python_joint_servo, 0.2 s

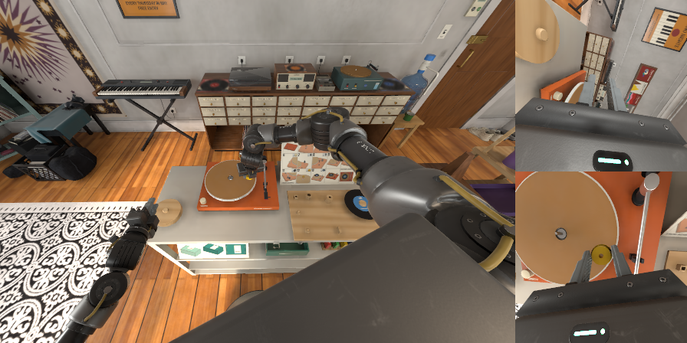R joints 77 25 -102 81 -62 -27 -29, 627 -213 150, 35 -5 -94, -14 -99 0, 36. L joints 12 32 -42 106 15 -29 -59, 600 199 206, 93 -27 -25, 25 -7 97, 22. Torso joints 897. Base. Head -24 49. Camera 121 -32 790, 60 -27 -75, -41 -91 0
right.servo_j([1.352, 0.430, -1.777, 1.408, -1.074, -0.469, -0.512])
right.gripper.move(0.036)
left.servo_j([0.210, 0.560, -0.736, 1.848, 0.266, -0.502, -1.029])
left.gripper.move(0.022)
torso.move(0.897)
base.move(0.000, 0.000, 0.000)
head.move(-0.419, 0.854)

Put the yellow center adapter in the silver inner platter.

right.servo_j([1.364, 0.294, -1.781, 1.193, -1.019, -0.384, -0.668])
right.gripper.move(0.000)
left.servo_j([0.209, 0.561, -0.736, 1.849, 0.266, -0.501, -1.029])
